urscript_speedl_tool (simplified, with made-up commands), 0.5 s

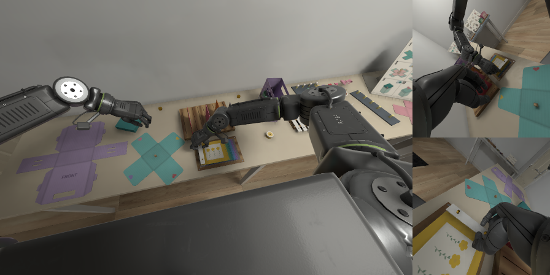R -29 589 278, 2 100 -7, -97 1 -23, 8, tips 14 24 90, 15 53 91, 5 38 52, -9 35 47, -18 35 43. L -232 417 294, 12 98 13, -99 12 -4, 11, tips 13 -27 105, 20 -51 105, 5 -51 105, -8 -34 55, -18 -33 50. Base. Head -12 60. Camera 1421, 0 87 50, 100 0 0

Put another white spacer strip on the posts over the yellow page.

right: speedl(in_tool([0.000, 0.000, 0.000, 0.00, 0.00, 0.00]), a=5)
right: rq_move(206)
right: set_thumb([-0.003, -0.021, 0.004])
right: set_index([-0.003, 0.022, 0.004])
right: set_middle([0.000, -0.001, 0.007])
right: set_ring([0.001, -0.002, 0.005])
right: set_little([-0.001, -0.001, 0.004])
left: speedl(in_tool([0.000, 0.000, 0.000, 0.00, 0.00, 0.00]), a=5)
left: rq_move(218)
left: set_thumb([0.000, 0.000, 0.000])
left: set_index([0.000, 0.000, 0.000])
left: set_middle([0.000, 0.000, 0.000])
left: set_ring([0.000, 0.000, 0.000])
left: set_little([0.000, 0.000, 0.000])
set_base([0.000, 0.000, 0.000])
set_head([0.00, 0.00])
